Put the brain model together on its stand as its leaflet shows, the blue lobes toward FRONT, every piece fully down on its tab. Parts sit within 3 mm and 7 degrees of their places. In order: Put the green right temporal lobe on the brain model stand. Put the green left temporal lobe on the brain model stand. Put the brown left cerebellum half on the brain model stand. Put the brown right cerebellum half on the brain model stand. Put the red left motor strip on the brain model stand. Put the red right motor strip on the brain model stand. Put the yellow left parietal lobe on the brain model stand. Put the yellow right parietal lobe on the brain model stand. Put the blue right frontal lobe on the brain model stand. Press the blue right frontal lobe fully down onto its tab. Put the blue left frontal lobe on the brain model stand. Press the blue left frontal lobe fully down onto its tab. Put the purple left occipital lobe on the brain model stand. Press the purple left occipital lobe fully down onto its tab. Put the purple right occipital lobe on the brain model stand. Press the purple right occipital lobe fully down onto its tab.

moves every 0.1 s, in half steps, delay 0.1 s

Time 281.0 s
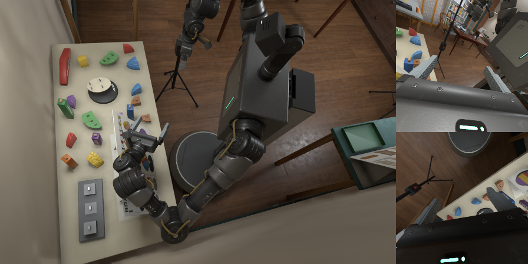C565 R531716432500600500481500402110e553603473 L502716349537516592590470469110e526727253

hold
L497488507496496501500
L493470514492492502500e488476492
L490458520485484505500e481462488
L488460521479478508500
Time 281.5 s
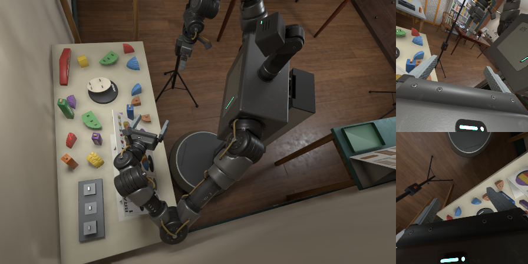C565 R531716432500600500481500402110e553603473 L501713351533520592591469473110e525725252

L486464519475472509500
L485468517475472507500
L483468518475472507500
L484470520475470509500e457446511
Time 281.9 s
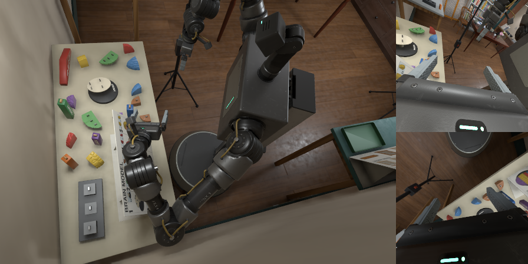C565 R531716432500600500481500402110e553603473 L498706355515537592596472496110e520717251

L482472524475470509500e453432512
L483474526477470509500e450420516
L481478528477470509500e448414523
L480482531475470509500e440408539
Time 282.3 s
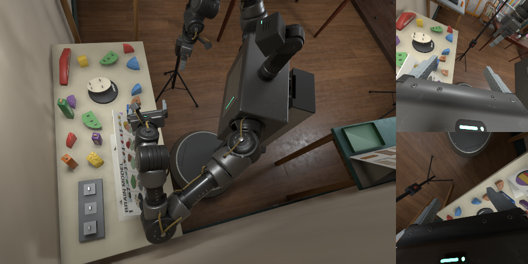C565 R531716432500600500481500402110e553603473 L494700360491553584595480523110e508700255

L478486531475470509500e439402553
L478490533477470509500e443398563
L478492533478468511500e445394572
L478494533478468511500e454382577
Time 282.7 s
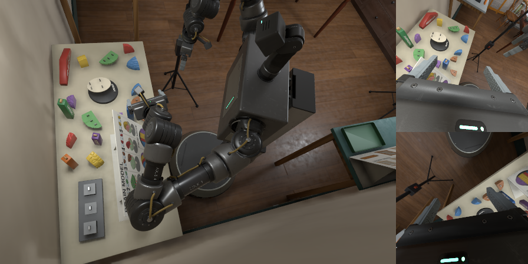C565 R531716432500600500481500402110e553603473 L490698366474564573590489542110e499686263

L478496533478470511500e471360579
L479498535478470511500e483350585
L478500533478468511500e496348601
L478500531478468511500e511352614
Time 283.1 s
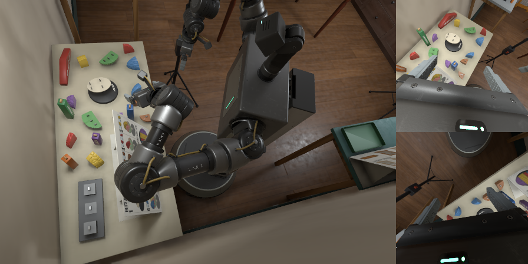C565 R531716432500600500481500402110e553603473 L485698373455571555580503561110e492660279

L480500531478468511500e521364622
L480500531478468513500e533378632
L481500528480468512500e542398634
L481500526480470512500e547416629
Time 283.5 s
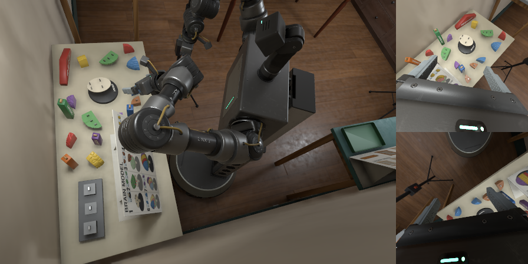C565 R531716432500600500481500402110e553603473 L481698379440573533564519575110e496633303

L484498524484474511500e543438612
L489498518487480509500e536460585
L494498509493488506500e525478552
hold
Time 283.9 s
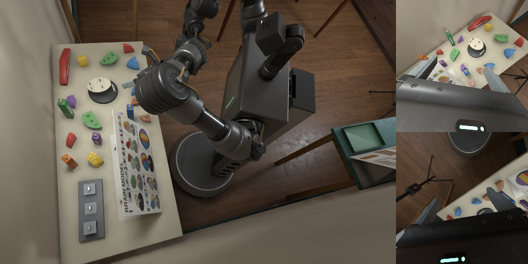C565 R531716432500600500481500402110e553603473 L478697384431571515549531582110e504620325

hold
hold
L500500500
hold
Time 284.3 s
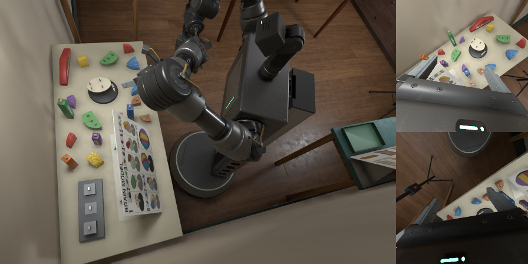C565 R531716432500600500481500402110e553603473 L478697384430571513548531582110e505619328

R500492502e500492500 L500492502e500492502
R500480500e500480500 L500480500e500480502
R500466498e500466500 L502466500e500466502
R502454498e502458502 L502454500e502456500
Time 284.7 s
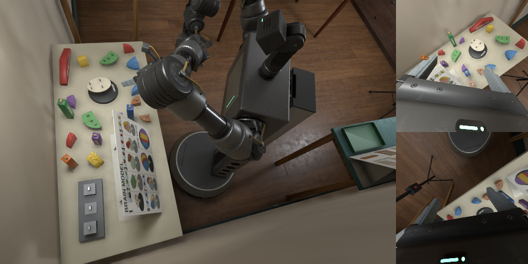C565 R530714432500600500481500402110e553601473 L477695384430571513548531582110e505617328

R502444500e509450502 L502444500e504450497
R502444502e509448502 L500444500e504448497
R500450500e502452502 L500450500e502452500
R500454500e498456500 L500454500e500454502
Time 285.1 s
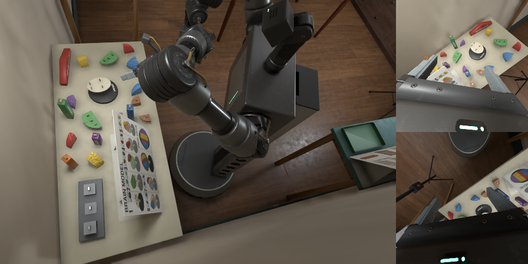C565 R531702432500600500481500402110e555589473 L478683384430571513548531582110e506605327

R498456500e498456500 L500456500e498456502
R500456500e500454498 L500456500e498456502
R500452500e502452500 L500452500e500454500
R502454500e500454500 L500452500e500454500
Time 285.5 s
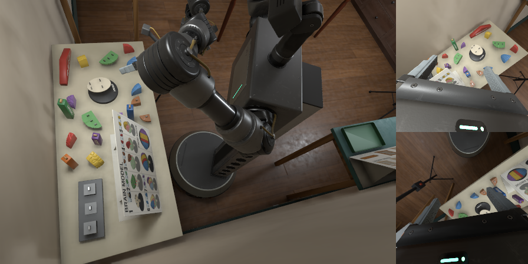C565 R531693432500600500481500402110e555580473 L478674384430571514548531582110e506596327

R500454500e500454500 L500452500e500452500
R500456500e498456500 L500456500e500454502
R500456500e498456500 L500456498e500454502
R500456500e498454500 L500456498e500456502
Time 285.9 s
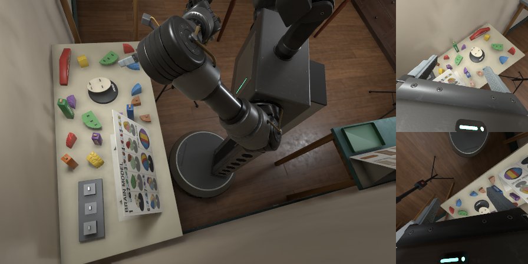C565 R531685432500600500481500402110e555573473 L478666384430571514548531582110e506589327

R500460500e493456497 L500460500e497458505
R500470498e489464496 L500472500e495466507
L500486500e499482506
R500496500 Le500496502
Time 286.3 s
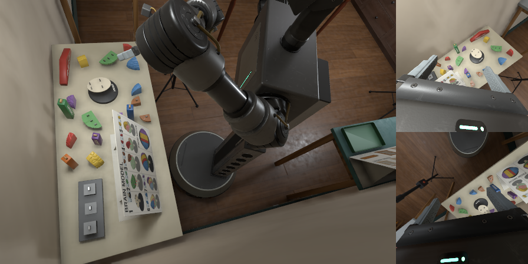C565 R531678432500600500481500402110e553564473 L478659384430570514548531582110e505580328

hold
hold
hold
hold
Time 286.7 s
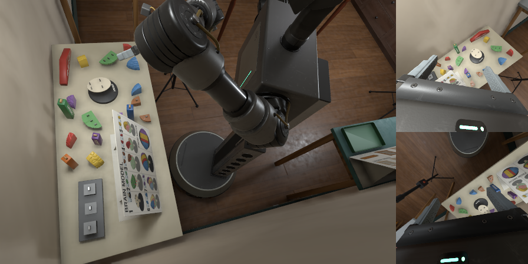C565 R531678432500600500481500402110e553564473 L477659384430571514548531582110e505580328

B502500505
B506500515
B510500527
L495502495 B515501540
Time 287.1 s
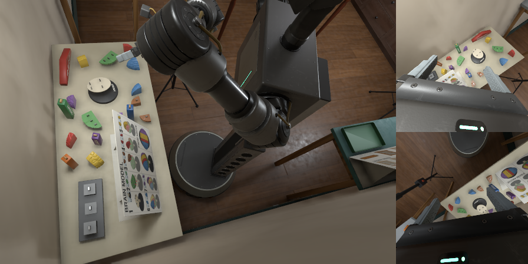C565 R528678430500600500484500401110e550564472 L476658381430570511545532583110e505580326

R493500495 B519501550
B523501558
B525501565
R500500498 B527502572
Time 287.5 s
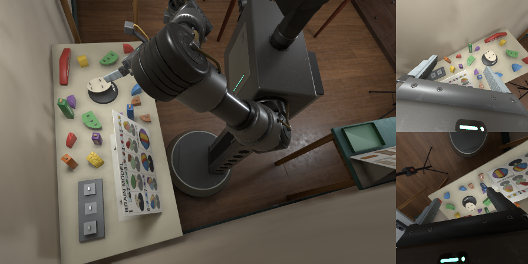C565 R508678415500600500503500400110e521564460 L467659356429571498529531590110e506580307

B528502575
L502498496 B529502576
B529502576
B527502571
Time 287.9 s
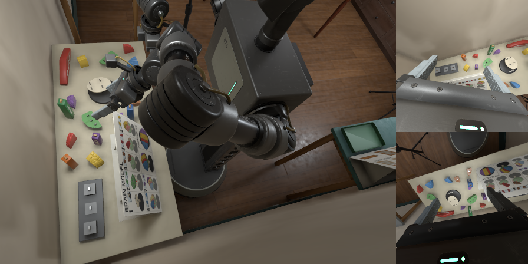C565 R491678395500600500523500403110e499564444 L462659329431571484510531594110e510580291

B526502567
B524502560
L503498503 B520501551
B515501540
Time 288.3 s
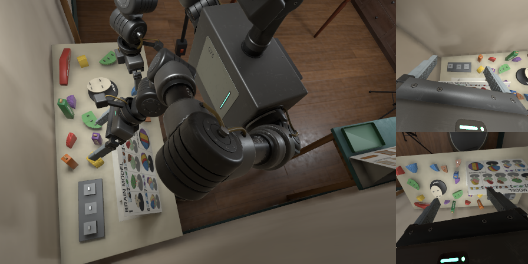C565 R478678372500600500542500409110e475564421 L463659302435571471492531595110e518580274

L502498505 B511501530
R504498506 B507501518
hold
L502498505
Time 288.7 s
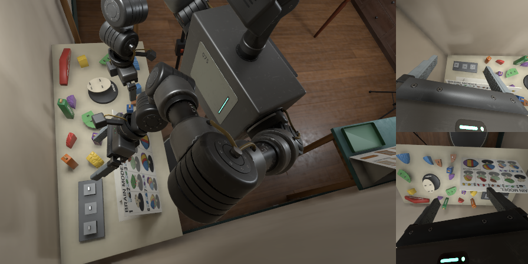C565 R475678362500600500549500413110e466564409 L465659291438571466484531594110e522580266

hold
hold
hold
hold
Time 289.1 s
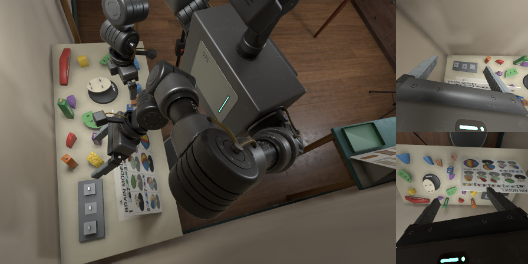C565 R475678363500600500548500412110e466564409 L465659293438571466484531594110e522580267

R480492503499510502500e486508522 B500500500
R460486510498520504500e474518545
R447482515496530503500e464530558
R441482516495538504500e460536558
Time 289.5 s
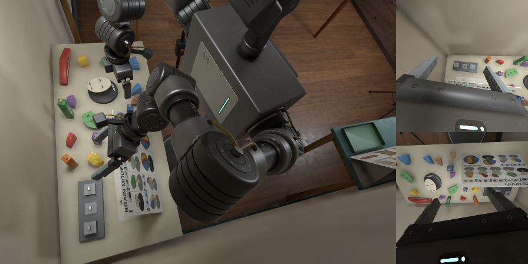C565 R470676364499600499541500409110e464566413 L465659292438571466484531594110e522580267

R440484515495542504500e458540557
R442490514494542506496e461542552
R441494512493540505500
R443496513493540505490
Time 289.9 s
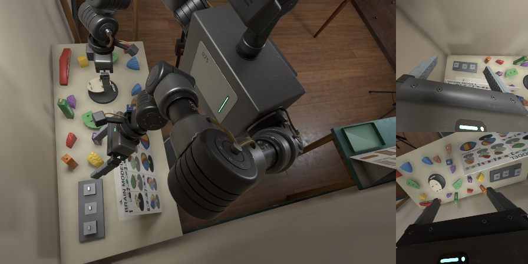C565 R457673367495600495510496401106e455575427 L465659292438571466485531594110e522580267

R443506513494542503500e477534531
R447518515494542503493e470542527
R453534511492542502500e468544517
R461544509491542504494
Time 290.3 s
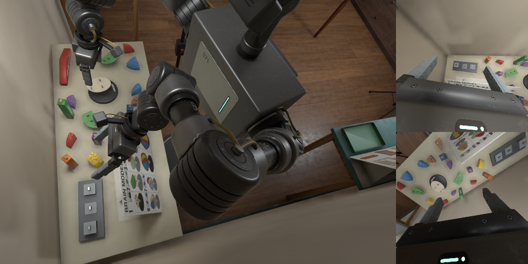C565 R446676370491599492482491402093e450582432 L465659292438570466484531594110e522580267

R470552504491542504500
R478554502492540502493e466554509
R482556504490540501500e467560507
R483556502490540502494e470554505
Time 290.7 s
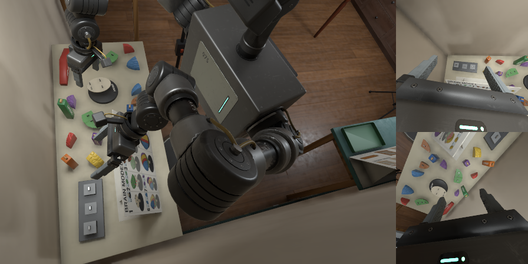C565 R441687371487599489455485412080e443593433 L465659292438571466484531594110e522580267

R485558503489540503500e476544498
R487558502490540501494
R490558501488540501500
R491558500488542501493e475562505
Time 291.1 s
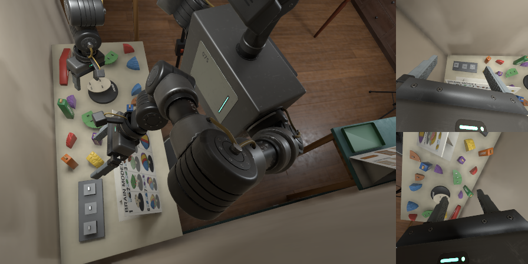C565 R438699371483598487433479429068e439602433 L465659292438571466484531594110e522580267

R490558502487540500500e477570508
R490558502487540500494
R489558503487540500500
R490560501487540500493
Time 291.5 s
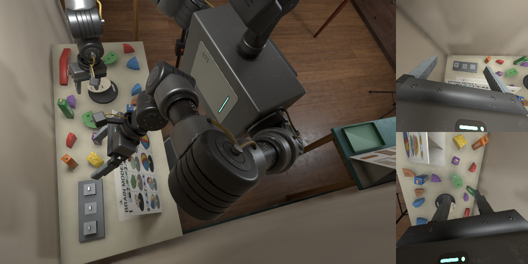C565 R436710371479596484416474453055e435614434 L465659292438571466484531594110e522580267

R491558500487540500500
R493558501487540500494
R492558502485538499500
R490560501485538499494
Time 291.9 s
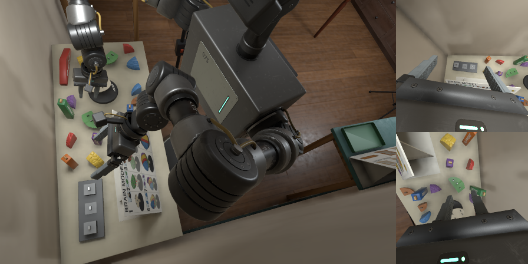C565 R435721371476595481407472477042e433622434 L465659292438571466484531594110e522580267

R490558501483538498500
R490558501483540498493
R490558501483540498500
R490558501483538498494
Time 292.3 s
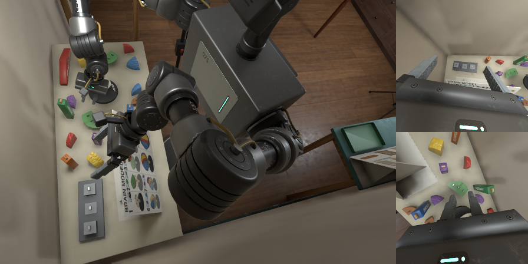C565 R433733372472593478404472506029e432633436 L465659292438571466484531594110e522580267

R490558501482538495500
R490558501482538495500
R490556501481538497500
R492558502481536497500
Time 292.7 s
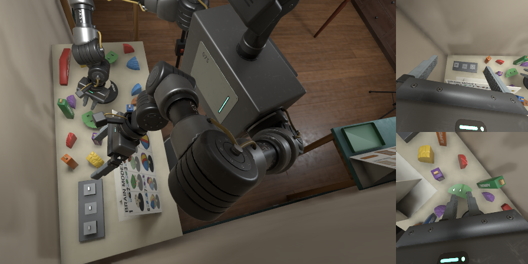C565 R430744372468592475409478534023e432644438 L465659292438571466484531594110e522580267

R493558501482536495500
R491558500480536494500
R491556500480538496500
R490556501480536496500e513546509
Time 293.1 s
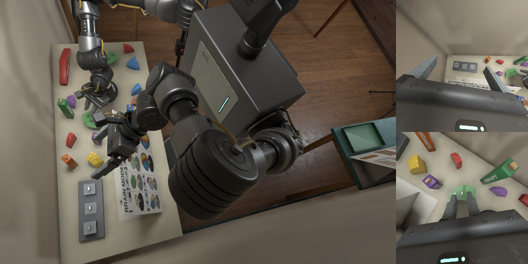C565 R429756372465589472420487558023e435655441 L465659292438571466484531594110e522580267

R491556500480536494500e512544507
R491554500480532494500e515546506
R495544497486522497500
R496532498492512498500
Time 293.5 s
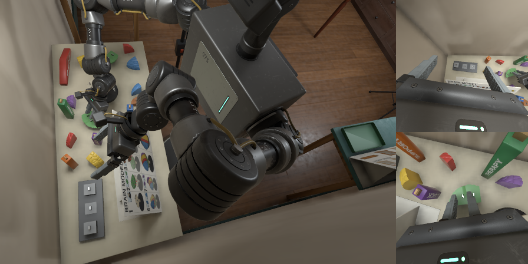C565 R427767372461587470436498577023e437665443 L465659292438571466484531594110e522580267

R499518497
R501508498498502499500
hold
hold
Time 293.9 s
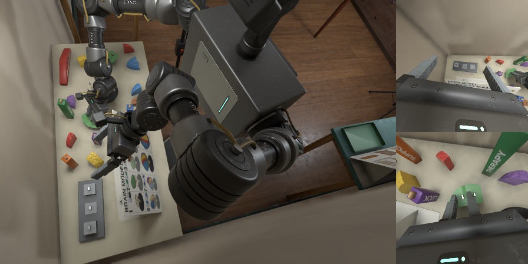C565 R426771372461587469439500579023e438668443 L465659292438571466484531594110e522580267

hold
R499516497
R497532494
R497536494
R497530496
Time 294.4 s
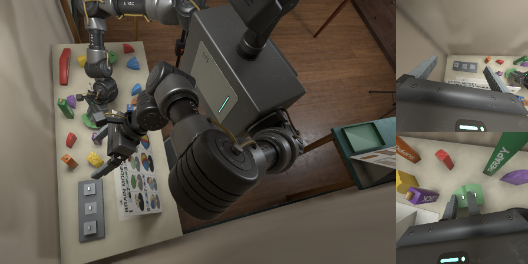C565 R426774371461587469439500579023e439671441 L465659292438571466484531594110e522580267

R499522497
R501516498
R500508500
R500504500
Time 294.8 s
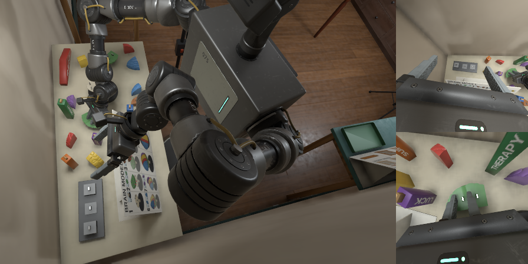C565 R426779371461587469439500579023e440674439 L465659292438571466484531594110e522580267

hold
hold
R500500500500500500477
hold
hold
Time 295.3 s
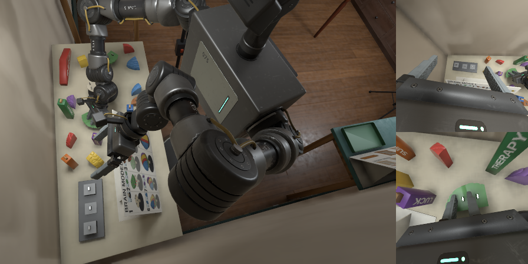C565 R426779371461587469439500579023e440674439 L465659292438571466484531594110e522580267

hold
hold
hold
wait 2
R500472500502496501500
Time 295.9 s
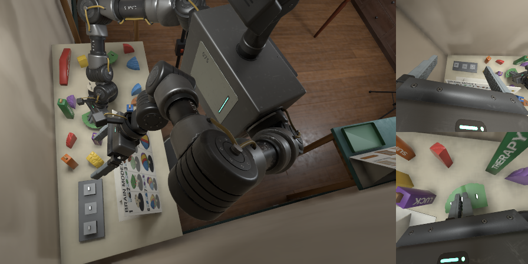C565 R426779371461587469439500579005e440674439 L465659292438571466484531594110e522580267

R502446501503490499500
R503434506504478497500
R510440515507468495500
R510446524507462495500e494442533
